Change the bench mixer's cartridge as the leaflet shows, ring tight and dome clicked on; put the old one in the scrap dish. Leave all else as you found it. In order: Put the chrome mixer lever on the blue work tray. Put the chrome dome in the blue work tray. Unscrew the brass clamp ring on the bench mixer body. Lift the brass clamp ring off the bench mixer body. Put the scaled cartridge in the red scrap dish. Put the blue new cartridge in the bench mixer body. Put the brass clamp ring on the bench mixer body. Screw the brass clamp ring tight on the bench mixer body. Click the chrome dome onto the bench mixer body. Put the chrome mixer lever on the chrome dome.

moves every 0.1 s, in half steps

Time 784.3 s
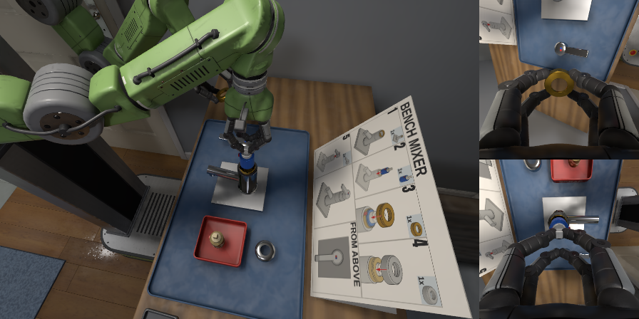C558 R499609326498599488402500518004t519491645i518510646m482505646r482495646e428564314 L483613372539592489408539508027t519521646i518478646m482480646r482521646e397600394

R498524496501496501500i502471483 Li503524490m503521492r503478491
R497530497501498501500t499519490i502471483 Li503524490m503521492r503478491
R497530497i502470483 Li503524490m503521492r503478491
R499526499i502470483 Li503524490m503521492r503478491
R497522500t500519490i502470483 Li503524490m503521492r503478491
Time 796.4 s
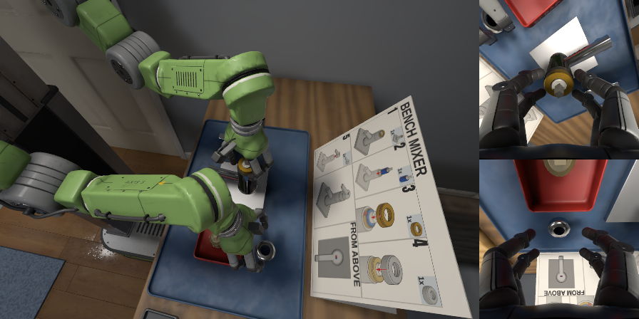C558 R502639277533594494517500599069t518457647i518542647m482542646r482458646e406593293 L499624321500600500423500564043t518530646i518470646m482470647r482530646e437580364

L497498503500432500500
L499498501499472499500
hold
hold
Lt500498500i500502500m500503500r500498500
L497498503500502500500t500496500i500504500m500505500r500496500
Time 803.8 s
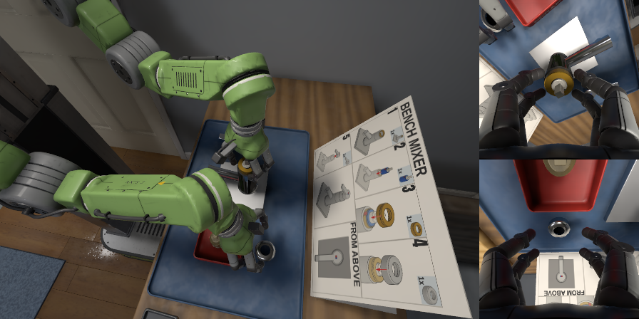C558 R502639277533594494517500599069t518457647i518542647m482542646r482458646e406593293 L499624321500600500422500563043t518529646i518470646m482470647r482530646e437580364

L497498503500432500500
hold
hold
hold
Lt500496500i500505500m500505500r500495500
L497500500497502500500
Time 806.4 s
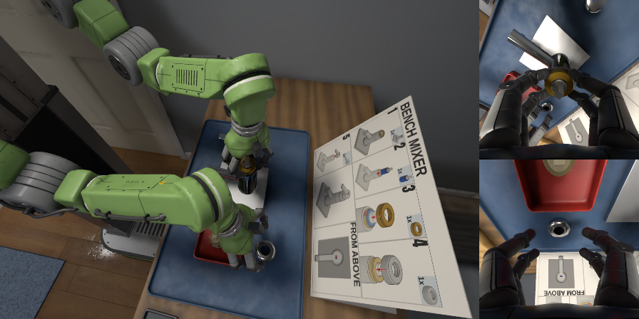C558 R502639277533594494517500599069t518457647i518542647m482542646r482458646e406593293 L499625321499600500593501537026t519521646i518479646m482478646r482522646e437578364

Re503496500 L497496500499612499500e501502499
L497498500499612499500
L497496500500612500500
L497496500500612500500
L497498500500612500500
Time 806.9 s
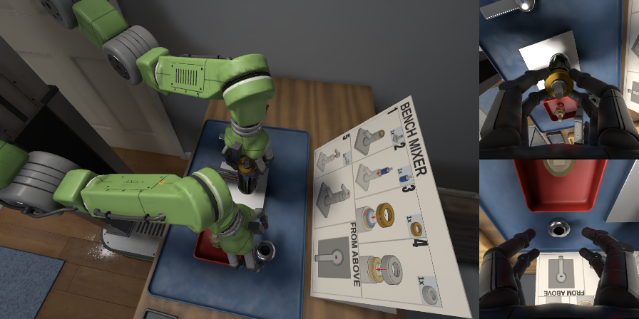C558 R502639277533594494517500599069t518457647i518542647m482542646r482458646e406592293 L499625321500600501582501443026t519521646i518479646m482478646r482522646e437577364

L496498502499612499500
L496496502499612499500
L496496502500612500500
L496498502500612500500
L496498502500612500500
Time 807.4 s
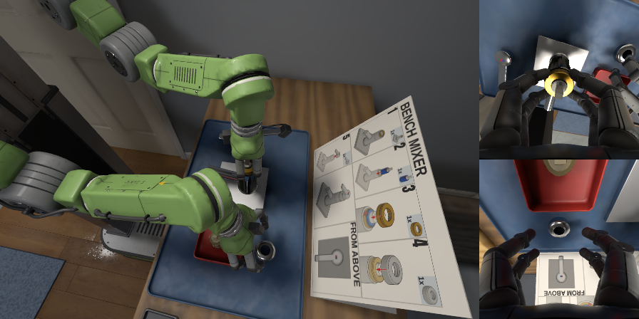C558 R503639277533594494517500599069t518457647i518542647m482542646r482458646e406592293 L499625321500600500497500400026t519521646i518479646m482478646r482522646e436575365

L496496502500612500500
L496496502500604500500
L496498502500568500500
L496496502500528500500
hold
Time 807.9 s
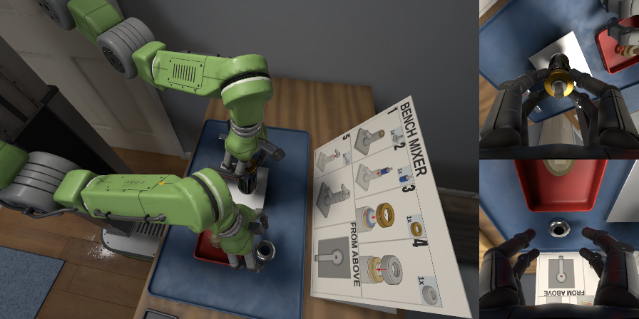C558 R503639277533594494517500599069t518457647i518542647m482542646r482458646e406592293 L499625321500600500433501426026t519521646i518479646m482478646r482522646e436573365

hold
R508514500501500514500t500503500i500497500m500497500r500503500 Lt500488496i500518494m500518494r500482494
R520530499504500528500t500505500i500495500m500495500r500505500 Lt500496498i500506498m500506498r500494498
R528538496505500537500t500505500 Lt500501500i500499500m500499500r500501500
R525540496506500538500t500505500i500495500m500495500r500505500 Lt500502500m500499500r500501500
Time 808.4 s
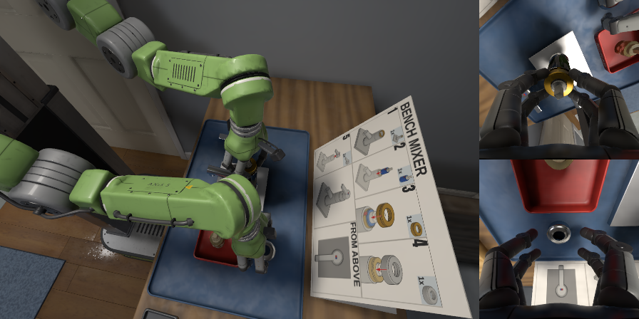C558 R506645276518598497517500599062t518461647i518539647m482538646r482462646e418587291 L499625321500600500433501426028t519522646i518477646m482477647r482523646e436573365

R521540497504500531500t500505500i500495500m500495500r500505500 L497498503500496500500t500502500i500499500m500499500r500502500
R514540499504500522500t500505500i500495500m500495500r500505500 L497498503500488500500t500502500i500499500m500499500r500502500
R504536501502500513500t500505500i500495500m500495500r500505500 L496498502500466500500t499505500i500495500m500495500r500505500
R499526501t500505500i500495500m500495500r500505500 L496498502500442500500t499505500i500494500m500494500r500505500
R496514502t500505500i500495500m500495500r500505500 L496498502499414499500i500494500m500496500
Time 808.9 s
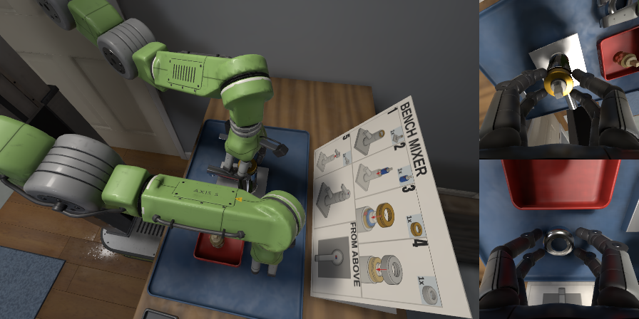C558 R509655276499600500517501599048t518469647i518532647m482532646r482468647e435575289 L499625321500600501451501413038t519527646i518473647m482472647r482528646e435574365

Rt500505500i500495500m500495500r500505500 L497498503499396499500i500497500
Rt500505500i500495500m500495500r500505500 L499498501500386500500i500499500
Rt500505500i500495500m500495500r500505500 L499498501500382500500
Rt500505500i500495500m500501500r500501500 L499500501500382500500
Rt500501500i500499500m500499500r500501500 L499500501500384500500
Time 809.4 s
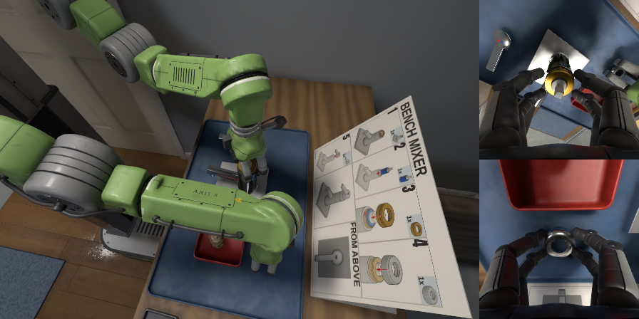C558 R509656276500600499517501599036t518475647i518527647m482528647r482473647e435575289 L498625321500600501546500411043t518529646i518470647m482470647r482529646e436576364

Rt500507497i500490497m500489497r500510497 L499498501500382500500
Rt500512495i500483494m500481494r500518494 L497498503500382500500
Rt500513496i500481494m500481494r500519494 L497498503500384500500
L497498503500384500500
Rm500482495 L499498501500382500500
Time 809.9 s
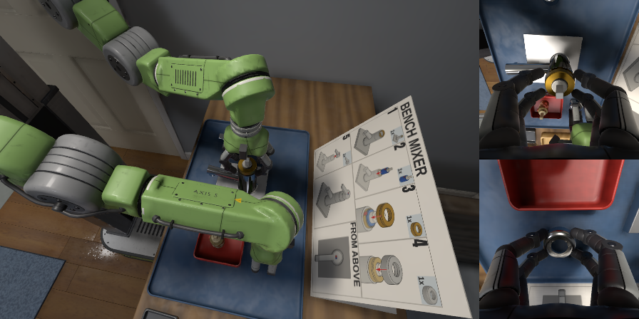C558 R509656276500600499517501599032t519476646i518525646m482526646r482475646e435575289 L498625321500600501600500495043t518529646i518470647m482470647r482530646e436578364

R496498502t500512496m500481494 L499498501500382500500
Ri500481494r500519494 L499498501500384500500
Rt500513496m500480494 L499498501500384500500
Ri500480494r500520494 L499498501500382500500
L497498503500382500500
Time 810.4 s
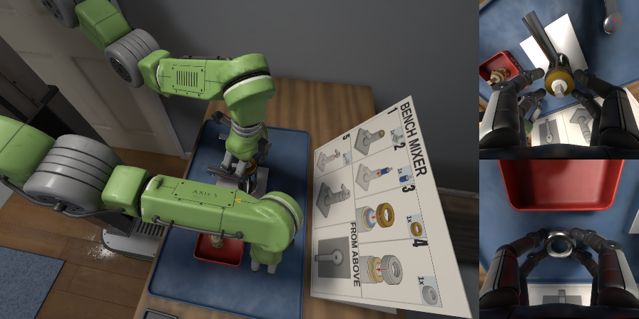C558 R509656276500600499517501599032t519477646i518525646m482526646r482475646e434575289 L499625321499600500555500584043t518529646i518470647m482470647r482530646e437579364

Rt499514495i500480493m500479493r500521493 L497498503500384500500
Ri500479493 L497498503500384500500
Rm500478493r500522493 L497498503500382500500
Rt500515495i500478493 L499498501500382500500
L499498501499382499500
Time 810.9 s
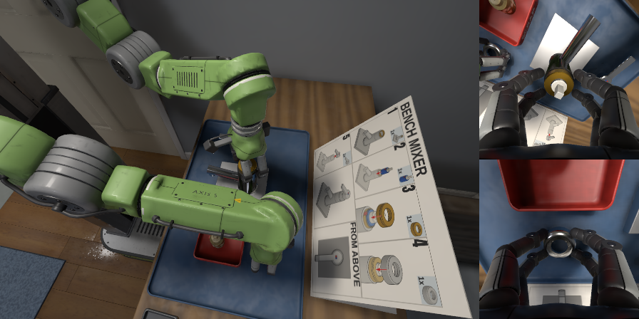C558 R509656276500600499517501599032t519477646i518525646m482526646r482475646e434575289 L499625321499600500456500590043t518529646i518470647m482470647r482530646e437580364

Ri500477492m500477492r500523492 L496498502500384500500
Rt499516495r500524492 L496498502500384500500
Rt499516494i500476491m500476491 L497498503500390500500
Rr500524491 L499498501500430500500
L499498501500472500500
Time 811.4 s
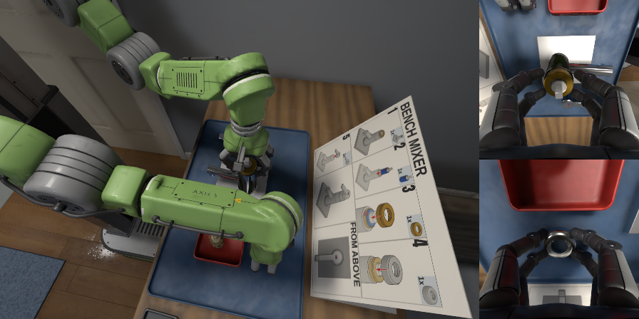C558 R509656276500600499517501599032t519477646i518524646m482525646r482475646e434575289 L499625321500600500402500519043t518529646i518470647m482470647r482530646e437581364

hold
hold
hold
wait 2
R496496502
hold
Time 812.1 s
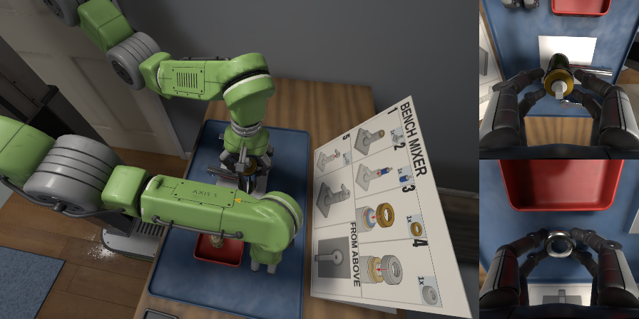C558 R509656276500600499517501599032t519477646i518524646m482525646r482475646e434575289 L499625321500600500402500518043t518529646i518470647m482470647r482530646e437581364

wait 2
Rt500519493i501473489m501472490r501528490 L497496503t500496501i500505500m500505500r500495500
Ri501472489m501471489r501528489
Ri501471488r501529489 Lt500496500i500505500m500505500
R497494503 Lt500495500i500505500m500505500r500496500
R496474502500500497500 Lt500494500i500505500m500505500r500496500
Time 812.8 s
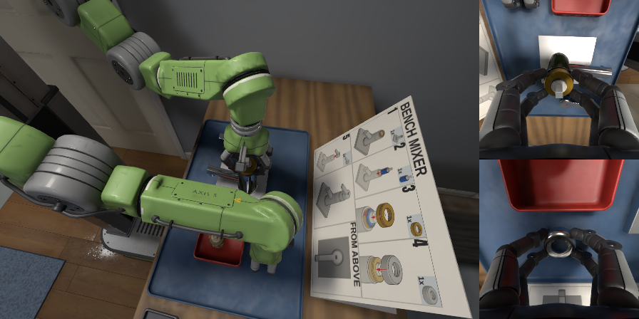C558 R509656276500600499517501599031t519477646i518524646m482525646r482475646e434575289 L499625321500600500402500518033t518524647i518475647m482475647r482525646e437581364

R490450502500500494500 Li500505500m500501500r500496500
R477426501496502486500 L496498502500506500500t500496498i500506498m500507498r500495498
R466408502495504479500 L497498503499518499500t500489495i500517494m500518493r500483494
R458398502494504476500 L497498503499536499500t500481492i500527488m500529488r500473489
R453398501494504476500 L497496503501556499500t500480492i500529487m500530487r500472488
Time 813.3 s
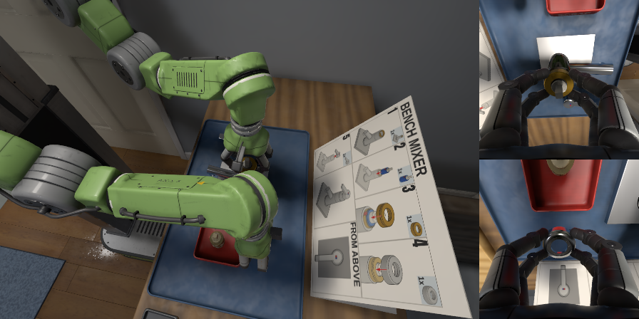C558 R504637276514599496519501598031t519477646i518524646m482525646r482475646e419585291 L499625321500600499405500530026t519521646i518478646m482478646r482521646e437581364

R441408500494504473500 L497496503501584499500
R426420498494504471500 L496496502500604500500
R409440499494504471500 L496496502500614500500
R401458500493504472500 L496496502500616500500
R409478499493502478500 L496496502500618500500
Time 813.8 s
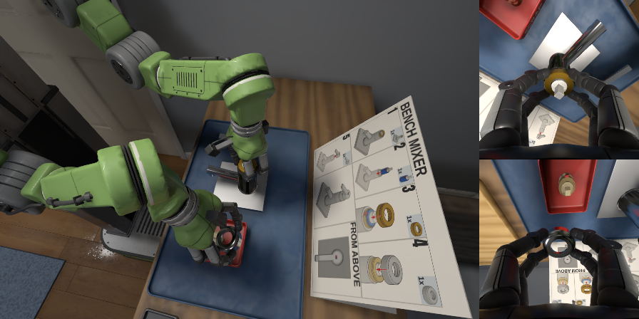C558 R485618275539592491523501597031t519477646i518524646m482525646r482475646e392594295 L499625321500600500463500593024t520520646i518479646m482479646r482521645e437580364

R429492498496502483500 L496496502500618500500
R460498499 L496496502500618500500
R485500502 L496496502500618500500
R497498503 L496496502499618501500
Rt499519493i501472488m501472489r501529489 L496496502500618500500
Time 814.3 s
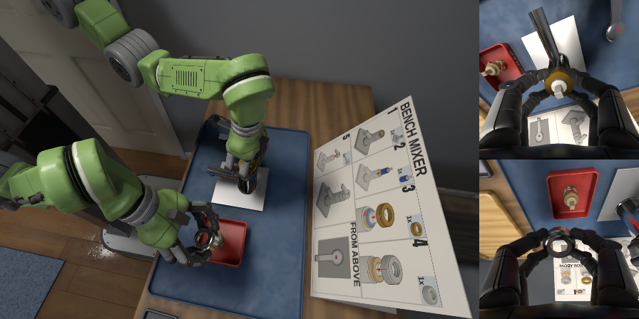C558 R476617274545588489523500597031t519477646i518524646m482525646r482475646e380596297 L499625321499600500561500579024t520520646i518479646m482479646r482521646e437579364

Ri501472488m501472489r501529489 L496496502500618500500
Ri501472489m501472489r501529489 L496496502500616500500
Ri501472489m501472489r501529489e503498500 L496496502500616500500e503498500
Ri501472489m501472489r501529489e503506500 L496496502500616500500
Ri501472489m501472489r501529489 L496496502500618500500
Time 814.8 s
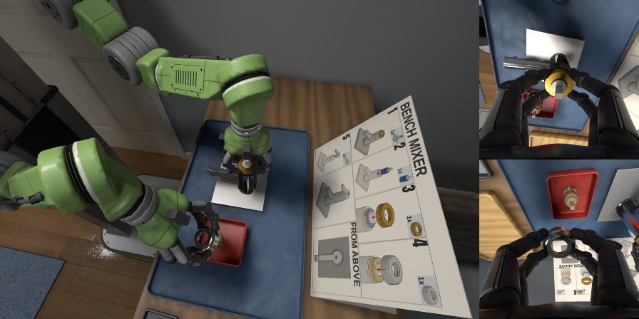C558 R476617274545589489523500597031t519477646i518524646m482525646r482475646e380596297 L499625321500600501599500488024t520520646i518479646m482479646r482521646e437578364

Ri501472489m501472489r501529489 L496496502500618500500i501527488m501527488r501473489
Ri501472489m501472489r501529489 L496496502500618500500
Ri502472489m502472489r502529489 L496496502499618501500i501527488m501528488r501473489
Ri502472489m502472489r502529489 L496496502499618501500i501527488m501527488r501473488
Ri502472489m502472489r502529489 L496496502500614500500i501527488m501527488r501473488
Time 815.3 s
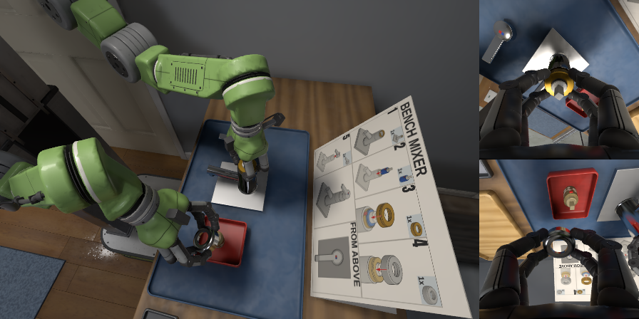C558 R476617274545589489523500597031t519477646i518524646m482525646r482475646e380596297 L499625321500600500539501408024t520520646i518479646m482479646r482521646e436576364

Ri502472489m502472489r502529489 L496496502500602500500t498482492i501527488m501527488r501473488
Ri502472489m502472489r502529489 L496496502500588500500i502527488m502527488r502473488
Ri502472489m502472489r502529489 L496496502499574499500i502527488m502527488r502473488
Ri502472489m502472489r502529489e503498500 L496496502499562499500i502527488m502527488r502473488e501502499
Ri502472489m502472489r502529489 L496496502500552500500i502527488m502527488r502473488
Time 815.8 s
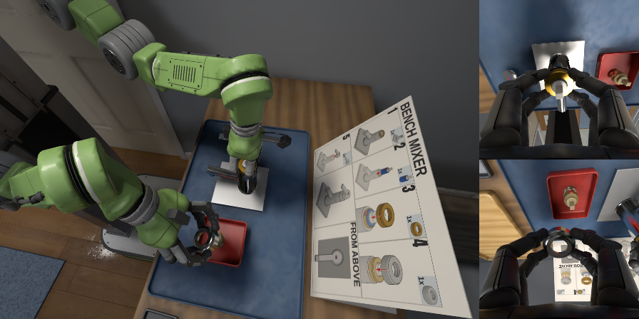C558 R476617274545589489523500597031t519477646i518524646m482525646r482475646e380596297 L499625321501600500468500405024t521519645i518479646m482479646r482522646e436575365

Ri502472489m502472489r502529489 L496496502500540500500t497483493i502527488m502527488r502473488
Ri502472489m502472489r502529489 L494496500500526500500i502527488m502527488r502472488
Ri502472489m502472489r502529489 L493496502
Ri502472489m502472489r502529489
Ri502472489m502472489r502529489
Ri502472489m502472489r502529489 Lt498486493i500524489
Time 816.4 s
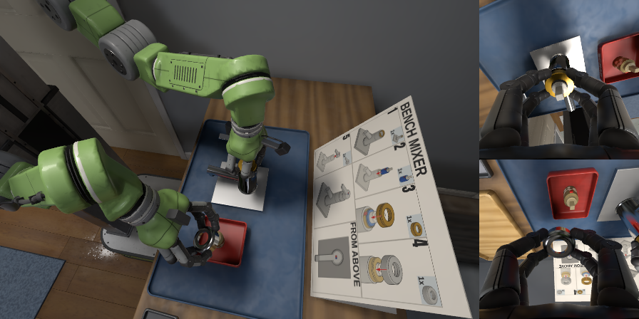C558 R476617274545589489523500597031t519477646i518524646m482525646r482475646e380596297 L499625321500600501451501413019t521517645i518481645m482479646r482524646e436574365

Ri502472489m502472489r502529489 Lt498493497i500515494m500518493r500480493
Ri502472489m502472489r502529489 Lt498508501i500496500m500499499r500499499
Ri502472489m502472489r502529489 Lt497519502i500483502m500485501r500512501
Ri502472489m502472489r502529489 Lt497520501i500481501m500483500r500515500
Ri502472489m502472489r502529489 Lt499516501i500482501m500483501r500515501
Ri502472489m502472489r502529489 L499496501t500506500i500492500m500493500r500507500
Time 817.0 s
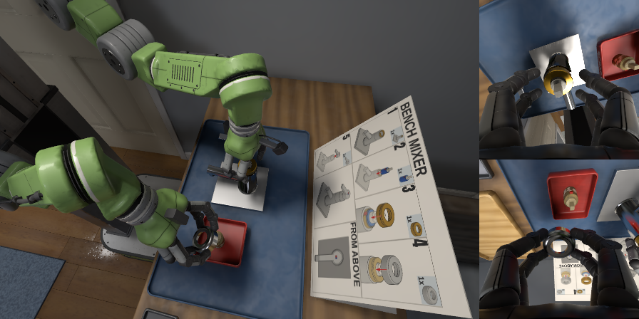C558 R476617274545588489523500597031t519477646i518524646m482525646r482475646e380596297 L498625321501600500450500413061t518539647i518462647m482462647r482538647e436574365

Ri502472489m502472489r502529489 L500478503t500501500i500499500r500502500
Ri502472489m502472489r502529489 L500458503500496500500t500498500m500501500r500499500
Ri502472489m502472489r502529489 L498450511499482499500
Ri502472489m502472489r502529489 L493452523498464496500t500499500m500501500
Ri502472489m502472489r502529489 L490462534497446492500
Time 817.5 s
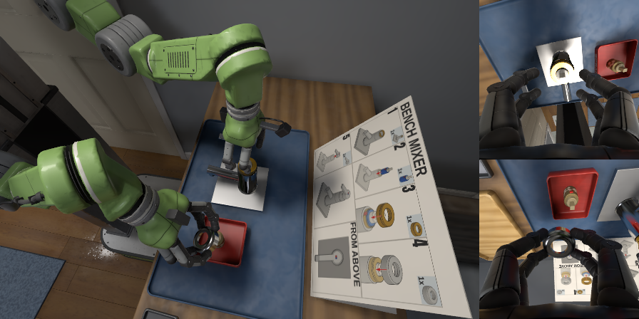C558 R476617274545589489523500597031t519477646i518524646m482525646r482475646e380596297 L498615323503600499465500406059t519537647i518462647m482462647r482538647e435572366

Ri502472489m502472489r502529489 L489470539495434490500
Ri502472489m502472489r502529489 L491480543494428492500
R500498506i502472489m502472489r502529489 L492482541491426492500
R508494521499496504500i502472489m502472489r502529489 L492484541490428493500
R519488539498492511500i502472489m502472489r502529489 L492484541490428493500
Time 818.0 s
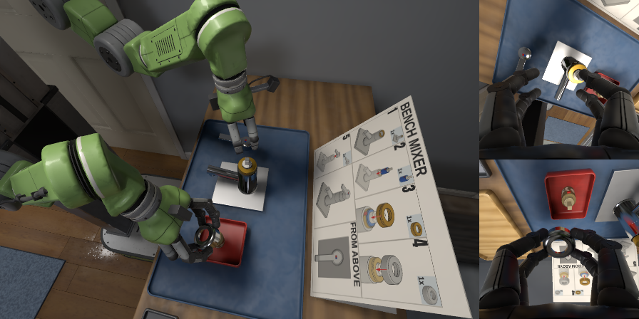C558 R477617277544589489522501598031t519477646i518524646m482525646r482475646e381596297 L496610334512599496528493404059t519537647i518462647m482462647r482538647e429578372

R530482562498488520500i502472489m502472489r502529489 L491488543490428493500
R537482579500484524500i502472489m502472489r502529489 L491494543487430494500
R543482590501482528500i502472489m502472489r502529489e595472511 L491500543484430494500e487514515
R546484592501482528500i502472489m502472489r502529489 L492506541484428494500
R546488592501482528500i502472489m502472489r502529489 L491514537484428494500
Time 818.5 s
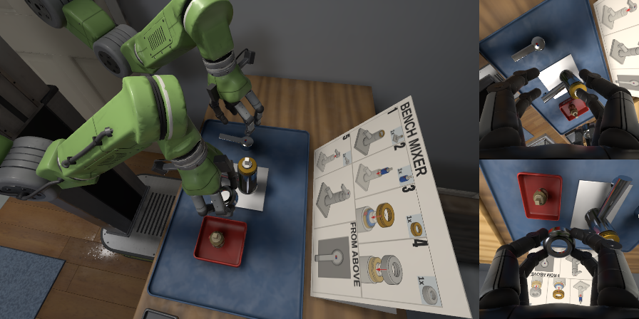C558 R487613298524597493507505600031t519477646i518524646m482525646r482475646e402589299 L495609344522597494578479441059t519537647i518462647m482462647r482538647e423584379

R544490591504480528500i502472489m503472489r503529489 L492522533481430494500
R543492590506480527500i503472489m503472489r503529489 L492526527478430494500
R541494586506482524500i503472489m503472489r503529489 L491530525477430496500
R532496572504484520500i503472489m503472489r503529489 L491532525477430496500
R523498553505488515500i503472489m503472489r503529489 L491534525476432497500
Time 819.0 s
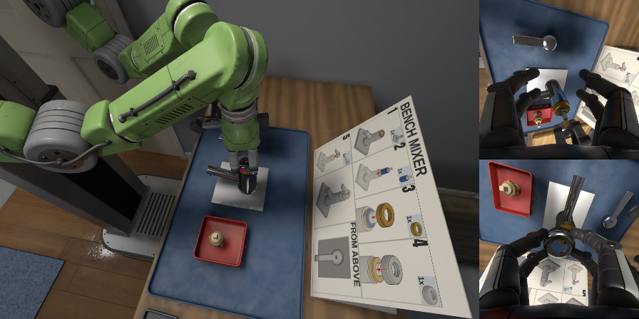C558 R497612319502600498491502600031t519477646i518524646m482525646r482475646e423576307 L494617351530595491595470502059t519537647i518462647m482462647r482538647e414594385

R510498528i503472489m503472489r503529489 L493534523474432496500
R502498510501498501500i503472489m503472489r503529489 L493536523471432496500
Ri503472489m503472489r503529489 L493536520471432496500
R497498497i503472489m503472489r503529489 L491536519470432497500
Ri503472489m503472489r503529489 L493538520469434496500
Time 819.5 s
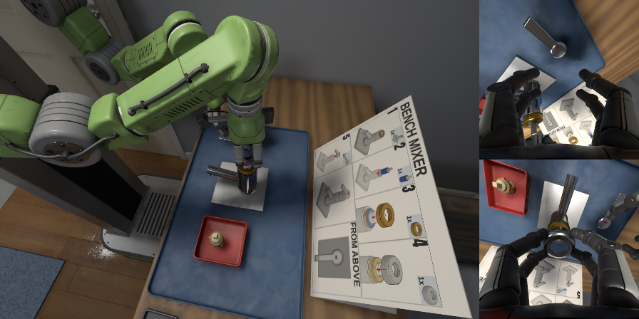C558 R498612321500600499489501599031t519477646i518524646m482525646r482475646e426573308 L492626356539591489574476562059t519537647i518462647m482462647r482537647e404599391

Ri503472489m503472489r503529489 L494538522467434497500
Ri503472489m503472489r503529489 L494540522466434499500
Ri503472489m503472489r503529489 L494538519464436498500
Ri503472489m503472489r503529489 L494538519464440498500
Ri503472489m503472489r503529489 L494530516469446499500
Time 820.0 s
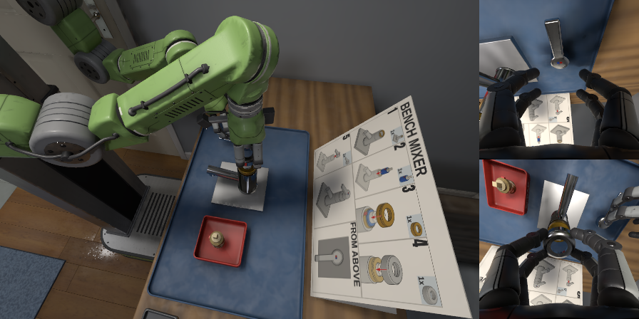C558 R498612321500600499489501599031t519477646i518524646m482525646r482475646e426574308 L492636362547587486529500596059t519537647i518462647m482462647r482538647e393602395

Rt499519493i503472489m503472489r503529489 L495518509480466498500
Ri503472489m503472489r503529489
Ri503472489m503472489r503529489 L499500501
Ri503472489m503472489r503529489
Ri503472489m503472489r503529489
Ri503472489m503472489r503529489
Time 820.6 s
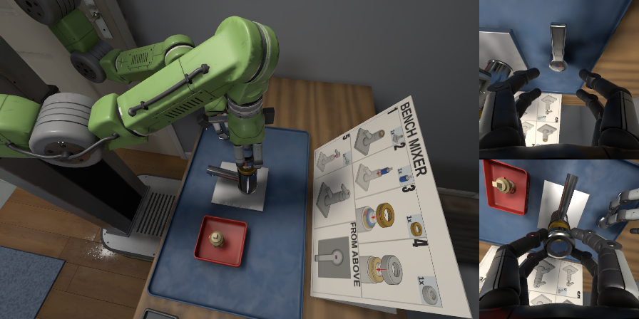C558 R498612321500600499489501599031t519477646i518524646m482525646r482475646e426574308 L492638362549586486519505598059t519537647i518462647m482462647r482538647e390602397

Ri503472489m503472489r503529489 L497498497
R497500497i503472489m503472489r503529489
Ri503472489m503472489r503529489 L497498497
Ri503472489m503472489r503529489
Ri503472489m503472489r503529489
Ri503472489m503472489r503529489
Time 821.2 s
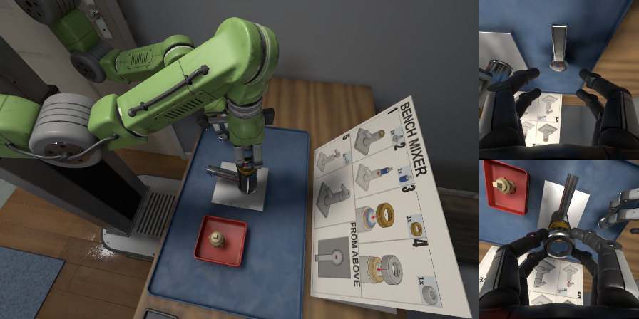C558 R498613321500600499489501599031t519477646i518524646m482525646r482475646e426574308 L491638362549586486519505598059t519537647i518462647m482462647r482537647e390602397

R499504499i503473489m503473490r503528490 L504508498503500508500t500495500i500505500m500505500r500495500
R500518500503500500500t499518493i503473489m503473490r503527490 L515524495508500521500
R500528500i503474490m503474490r503527490 L525536490511502529500t500495500i500505500m500505500r500495500
R500532500i503474490m503474490r503526490 L529542489513502536500t500495500i500505500m500505500r500495500
R499528499i503474490m503474490r503526490 L526544489512500535500t500495500i500505500m500505500r500495500
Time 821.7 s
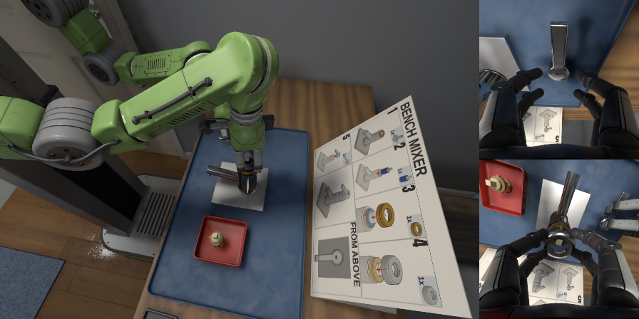C558 R499618321500600500489500599031t519477646i518524646m482525646r482475646e426576308 L495645361532594492519502598048t519532647i518467647m482467647r482532647e404601391

R497526500i503474490m503474491r503526490 L521544492510500528500t500495500i500505500m500505500r500495500
R496522499t499517494i503475490m503475491r503526490 L510542495508500518500t500495500i500506500m500505500r500495500
R494520500i503475490m503475491r503526490 L501532499503500508500t500495500i500506500m500505500r500495500
R494520500i503475491m503474491r503526491 L497522500t500495500i500506500m500505500r500495500
R494526500i503475491m503474491r503526491 Lt500495500i500506500m500505500r500495500
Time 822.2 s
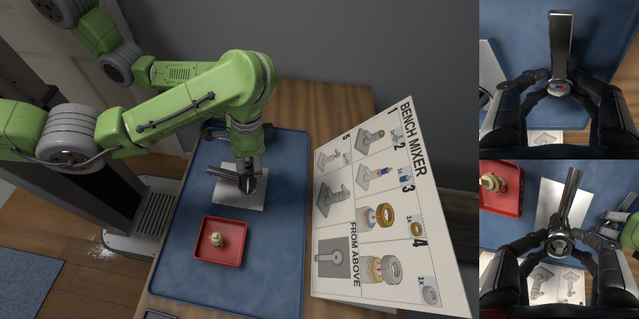C558 R498624321500600500489500599031t518477646i518524646m482525646r482475646e425579308 L498655360518598497519500598032t519524647i518476647m482475647r482525647e414598388

R500520500i503475491m503474491r503526491 Lt500495500i500506500m500505500r500495500
R499520499i503475491m503475491r503526491 Lt500495500i500506500m500505500r500495500
R499522499i503475491m503475491r503526491 Lt500498499i500503499m500502499r500498499
R499526499 Lt500492497i500512495m500512496r500489496
Lt500485494i500522491m500521492r500479492
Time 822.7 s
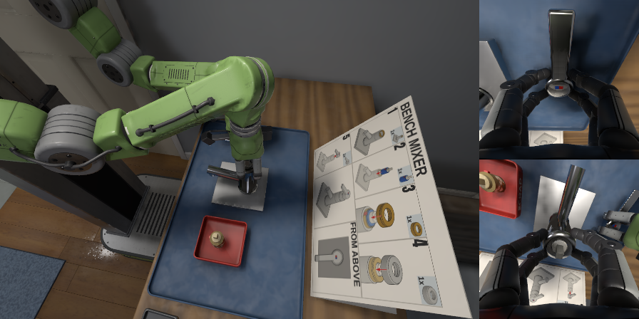C558 R499625321501600500489500599031t518477646i518524646m482525646r482475646e425580308 L498655360519598497519500598025t519521647i518479647m482478647r482522647e414598388

Lt500481492i500527488m500527489r500473489
R497518500 Lm500525489
R497510500 Lr500474489
R497502500
R497496500
